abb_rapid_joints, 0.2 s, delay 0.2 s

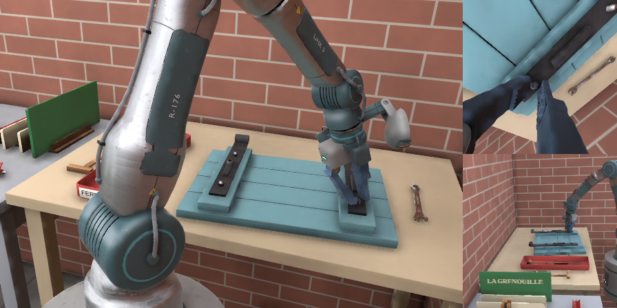R joints 37 12 120 -18 30 122, 413 -339 68, 17 -32 -93, 54 -76 36, 16. Torso joints 29. Base. Camera -460 -280 518, 88 23 -41, 27 -96 4
MoveAbsJ [37.2,12.1,120.2,-18.1,29.6,122.2], vmax, fine, tool0;
g_MoveTo 16.4;
Set_torso [29.0];
Set_base [0.0,0.0,0.0];

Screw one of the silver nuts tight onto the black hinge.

MoveAbsJ [35.5,12.5,117.8,-19.7,34.7,79.6], vmax, fine, tool0;
Set_base [0.0,-0.1,0.0];
